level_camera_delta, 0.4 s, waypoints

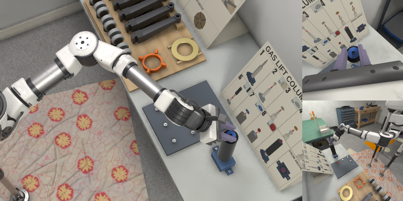R 232 1440 623, 75 67 -2, -2 0 -100, 28. Base. Camera 1682, -1 89 46, 100 1 0

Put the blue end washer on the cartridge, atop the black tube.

R500502501500500500472 B500500500
